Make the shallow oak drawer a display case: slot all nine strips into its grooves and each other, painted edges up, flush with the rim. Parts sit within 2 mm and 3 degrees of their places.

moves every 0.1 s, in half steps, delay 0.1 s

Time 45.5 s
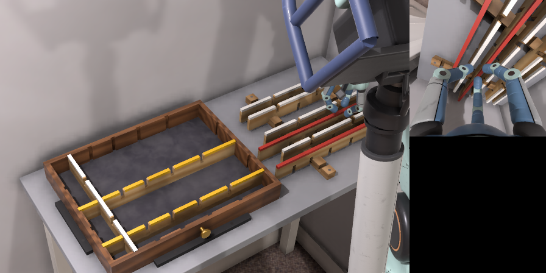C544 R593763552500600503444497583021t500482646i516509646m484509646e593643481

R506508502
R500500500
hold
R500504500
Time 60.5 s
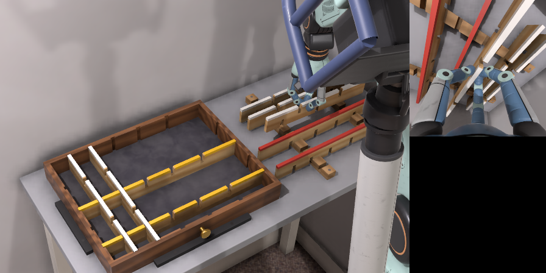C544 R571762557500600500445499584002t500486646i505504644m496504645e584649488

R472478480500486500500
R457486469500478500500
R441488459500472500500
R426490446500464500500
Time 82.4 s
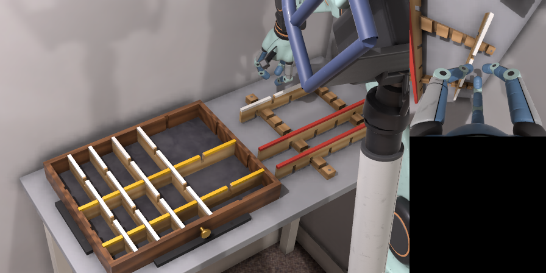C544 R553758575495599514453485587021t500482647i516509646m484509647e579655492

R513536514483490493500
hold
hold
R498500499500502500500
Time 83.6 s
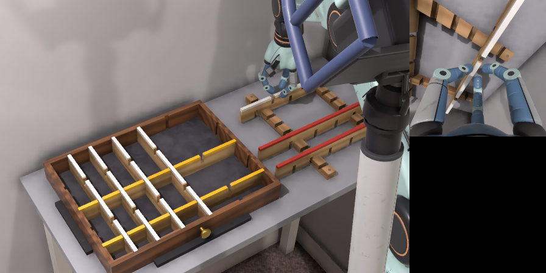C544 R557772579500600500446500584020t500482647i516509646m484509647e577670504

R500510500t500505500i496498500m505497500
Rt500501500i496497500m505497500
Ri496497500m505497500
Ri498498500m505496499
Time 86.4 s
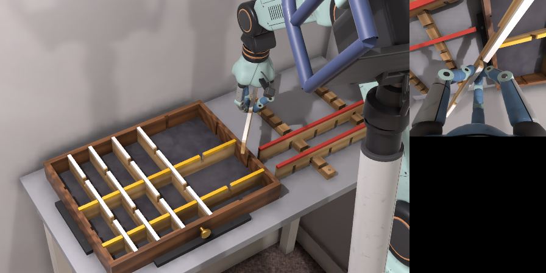C544 R531754537499600502400499508002t500487646i506504645m496504645e571643473

R436510416500440500500
R437512422500442500500
R444512432499450502500
R454514443499460502500
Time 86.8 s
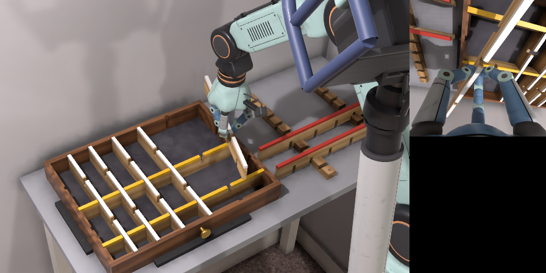C544 R519756521499600502405500469002t500487646i506504645m496504645e568642468

R466514459500470500500
R476514473500478500500
R487510486
R497504495
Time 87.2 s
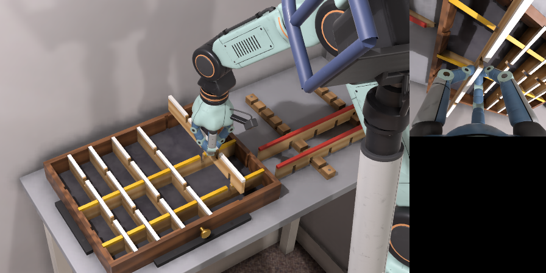C544 R511759511498600502415500447002t500487646i506504645m496504645e564642466

hold
hold
R499504502
R499510504
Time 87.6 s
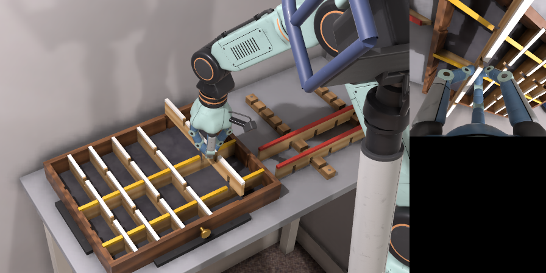C544 R511760511498600502416499446002t500487646i506504645m496504645e564642465

R499514504
R499514502
R500514500
R501514498
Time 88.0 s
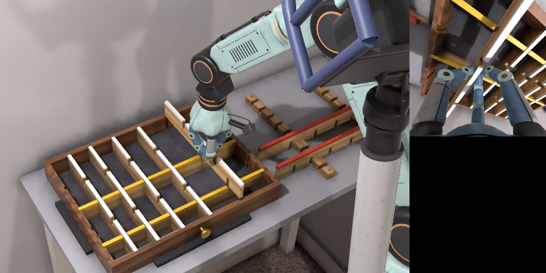C544 R510763511498600502416499446002t500487646i506504645m496504645e562644467

R501510496
R501506496
R503504497
R503504497
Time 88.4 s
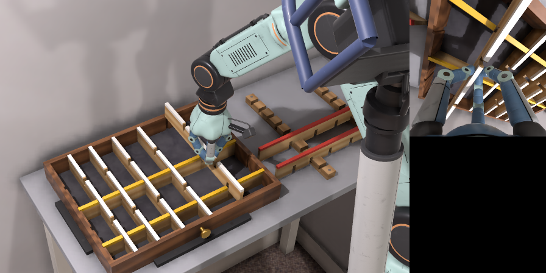C544 R511765511498600502416499446002t500487646i506504645m496504645e562644467

R501506498
R501506498
R501504498
hold
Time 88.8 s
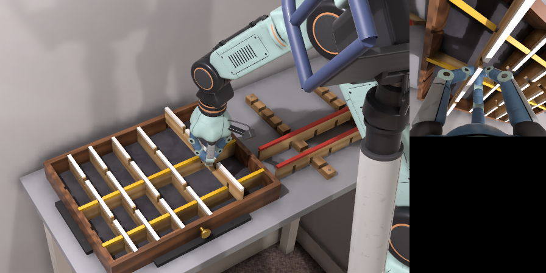C544 R511766511498600502416499446002t500487646i505504644m496504645e561645468

hold
hold
R499502502
R499502504
R497506503
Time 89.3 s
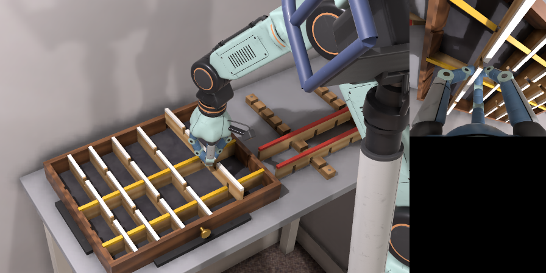C544 R510766511498600502416499446002t500487646i505504645m496504645e561645468

R499510502
R499510502
R500510500
R501508498
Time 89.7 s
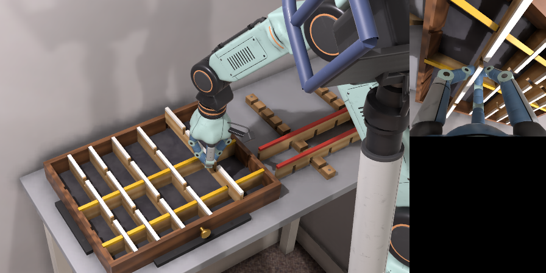C544 R511768511498600502416499446002t500487646i506504645m496504645e560646469

R501506496
R501506496
R501508498
R500510500
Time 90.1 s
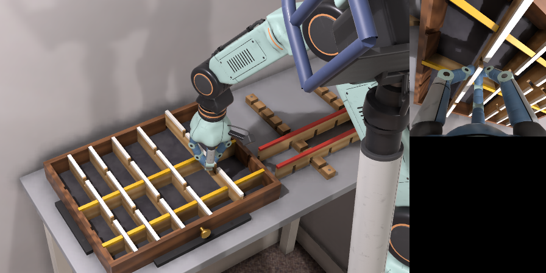C544 R511770510498600502416499446002t500487646i505504644m496504645e560646469

R500510500
R499506502
R499504504
R499510502
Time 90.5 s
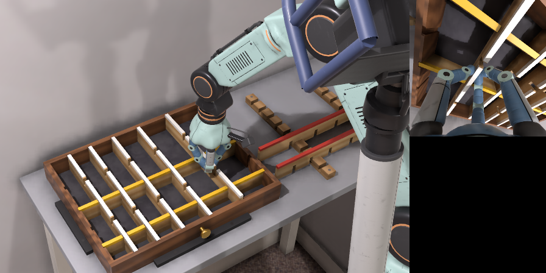C544 R510771511498600502416499446002t500487646i506504645m496504645e559647470

R499514502
R500510500
R500506500
R501506498
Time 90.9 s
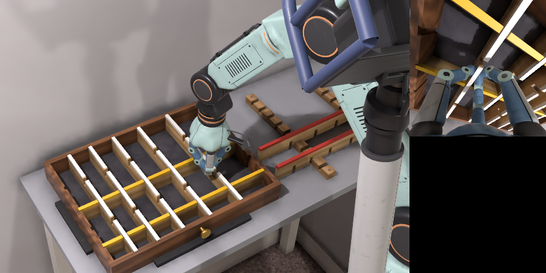C544 R511774511498600502416499446002t500487646i505504645m496504645e558648471

R501508498t500522487i477486481m523485480
R500506500t500508497i492495495m509494495
Rt500499500i501500500m499500500
Rt500497500i503501500m497501500
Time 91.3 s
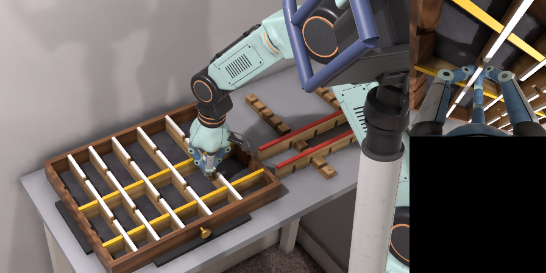C544 R510774511498600502416499446003t500486647i506505645m495505646e558648471

Rt500495500i504502500m496502500
Rt500495499i506503500m491504500
R500500500t500496500i506503501m489504501
R500498500t500501500i505502501m487505502
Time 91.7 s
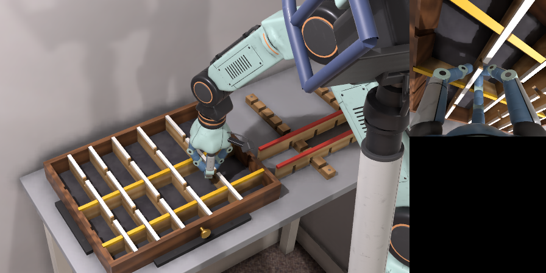C544 R511775510498600502416499446013t500480646i511508645m493506644e558649471

R498488501t500502500i503501501m486505503
R497476503m486504504
R497462503m487503504
R501454502502502501500m495501502
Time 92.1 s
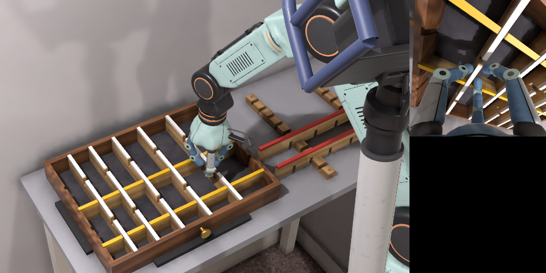C544 R511770511498600502416499446024t500482646i515509646m479511647e560646469

R511446505508508508500m503499500
R526442511516514517500m506498499
R542442520519524522500
R555444528518532524500
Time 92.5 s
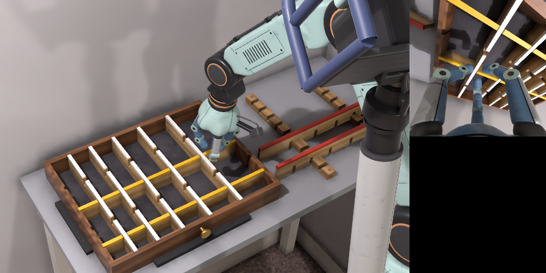C544 R514759513489599511412496453022t500482646i515509646m482510647e567640464

R567448533516540523500
R579450539514546523500
R583458538511550520500
R587468537508550517500
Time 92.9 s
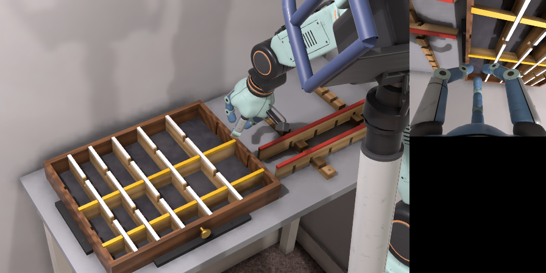C544 R529747521478594527403483481021t500482646i515509646m483509647e582631454

R588480535503548513500
R588490535499548510500
R588498533496550507500
R591508532490552506500
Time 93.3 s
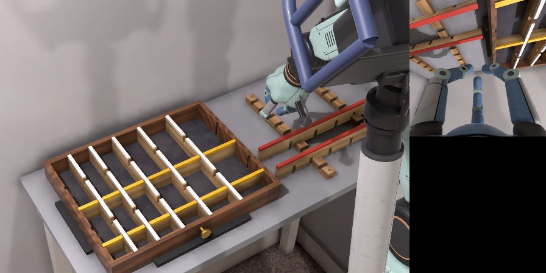C544 R551743530481591537406472522021t500482646i515509646m483509647e590628448

R593518530484550504500
R596526529481550501500
R596538527477550500500
R593546524473550499500
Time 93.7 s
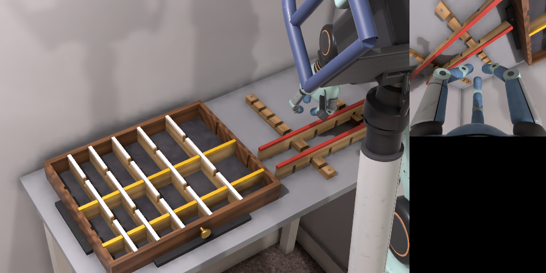C544 R572749536491595529422475558021t500482646i515509646m483509647e590630455

R585554522469544498500
R570556517470536496500
R553558513470528496500
R537554508472520496500
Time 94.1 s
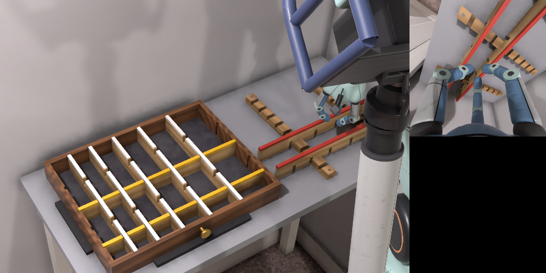C544 R588761539498600508442493581021t500482646i515509646m483509647e591637472

R520534503482510497500
hold
hold
hold
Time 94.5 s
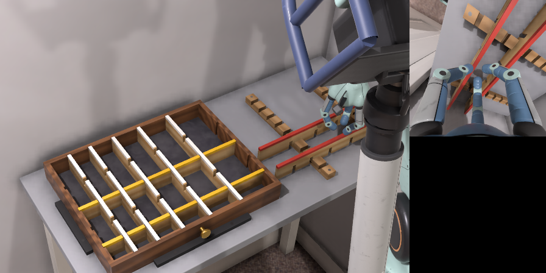C544 R590765539500600500446500584021t500482646i515509646m483509647e592641478

R502518501
R502536501
R502538501
R500526500t500504500i497498500m505497499
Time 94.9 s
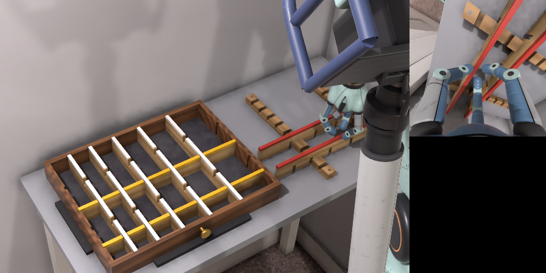C544 R591770539500600500446500584021t500482646i515509646m483509647e591642480

R500516500
R500508500t500505500i496498500m505498500
R500504500t500505500i496498500m504498500
Rt500499500i496498500m504498500
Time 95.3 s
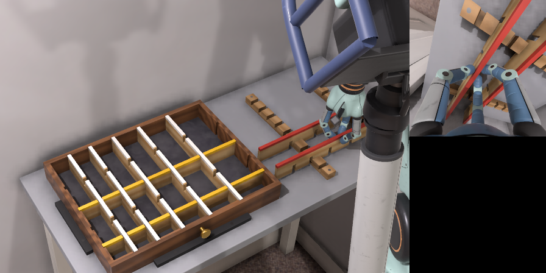C544 R591773539500600500446500584012t500486647i512507647m488507647e591644483

Ri501500500m504497500
Rm505496500
Rm505496500
Rm505496499
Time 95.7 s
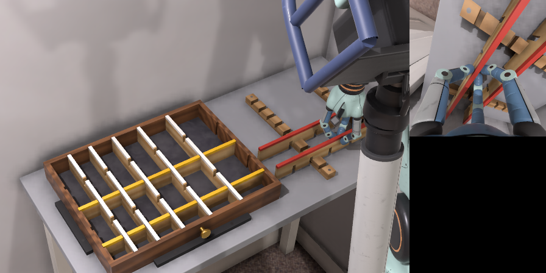C544 R591774539500600500446500584011t500483647i512507646m492506647e591644483

Rt500511495i487492493m512492491
Rt500521489i475485483m523486480
R500498500t500529482i469482473m530481470
R500490500t500527483i472484475m529482472
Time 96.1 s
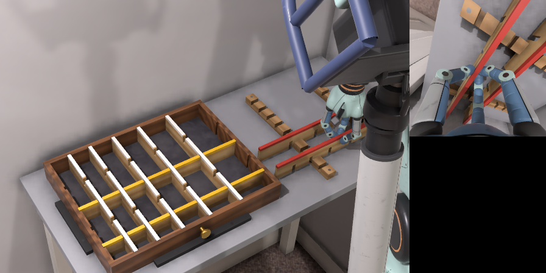C544 R591774539500600500446500584002t500486646i507504644m496504645e591644483

R500480500t500527483i472484475m529482472
R500466500
R500454500
R499444502
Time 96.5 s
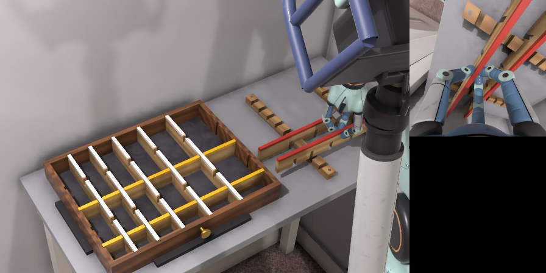C544 R591767539500600500446500584002t500487646i506504644m497504645e592641479

R496442499
R486458492
R471480486
R452488478
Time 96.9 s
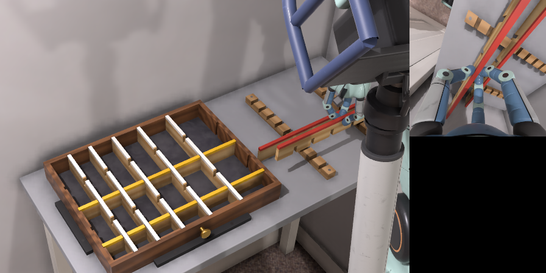C544 R588758538500600500446500584002t500487646i506504644m497504645e592638473

R436488470
R418488460
R405488455
R397490452
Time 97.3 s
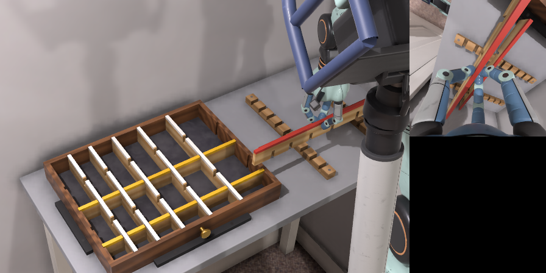C544 R573755531500600500446500584002t500487646i506504644m497504645e588635468

R397492452
R397496452
R399498453
R399500453
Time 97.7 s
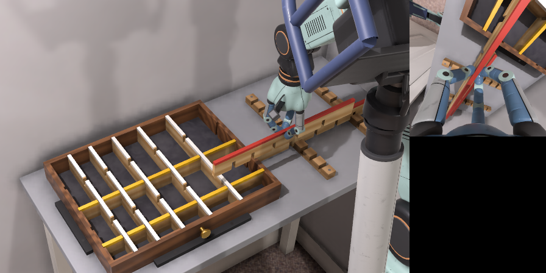C544 R551754521501600500446500584002t500487646i506504644m497504645e582634462

R397500452
R397502452
R399506453
R398506455501500502500
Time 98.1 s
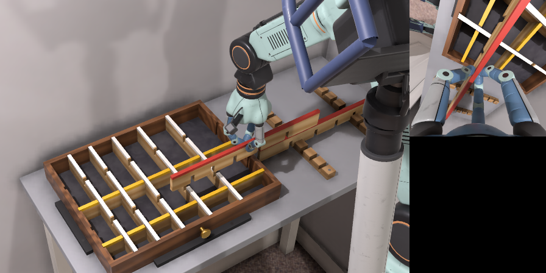C544 R528754510501600500446500584002t500487646i506504644m497504645e575636461

R397508452
R399510453
R401514454
R410514458
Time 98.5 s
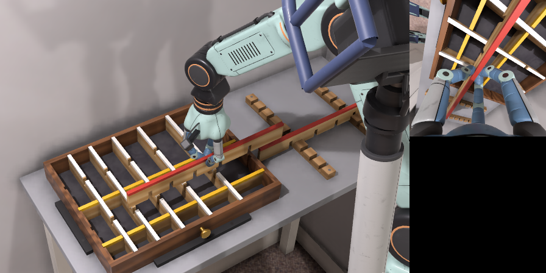C544 R506756499500600501446499584002t500487646i506504644m497504645e565639460

R426514467
R444514476
R463514483
R480508490500500500500
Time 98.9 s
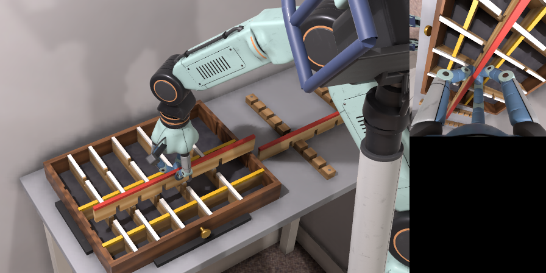C544 R492759492500600501446499584002t500487646i506504644m497504645e555645460

hold
hold
hold
hold
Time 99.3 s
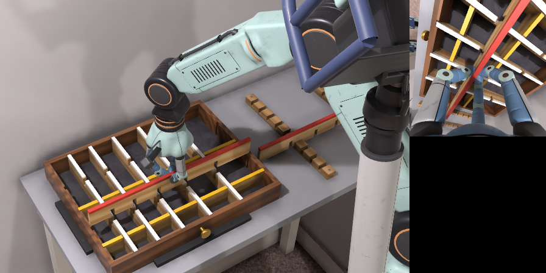C544 R490760492500600501446499584002t500487646i506504644m497504645e553646460

R502504501498502499500
R506510500497504497500
R504512499
R502512501
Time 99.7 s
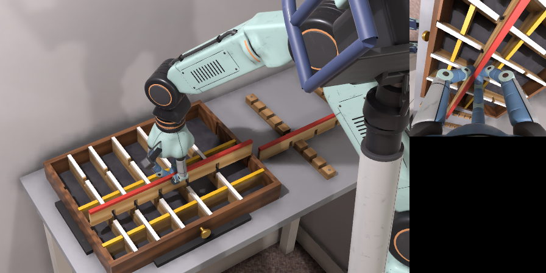C544 R491762492502600500447501585002t500487646i506504644m497504645e553647461

R500514500
R500514500
R499510498
R497504497
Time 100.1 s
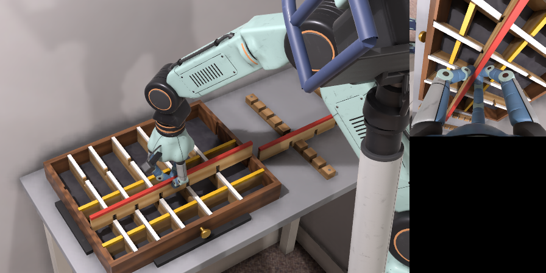C544 R491764492502600500447501585002t500487646i506504644m497504645e552648461

R495504496
R496506499
R498506499
R498506499
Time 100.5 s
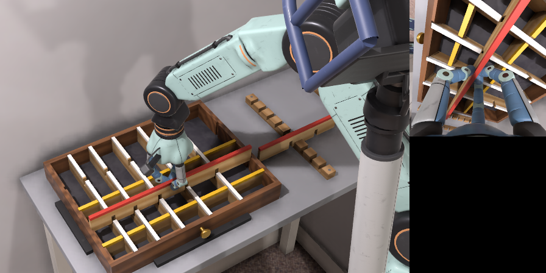C544 R490765491502600500447501585002t500487646i506505644m497504645e551648461

R498506499
hold
hold
hold
R502500501
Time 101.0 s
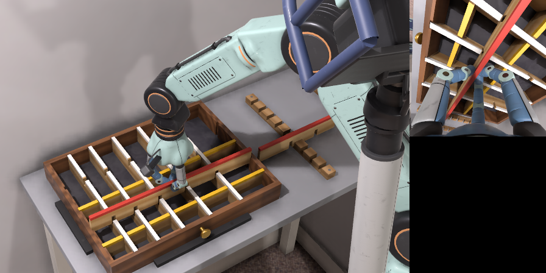C544 R490766491502600500447501585002t500487646i506504644m497504645e550649462

R503502503
R503506503
R502510501
R502510501
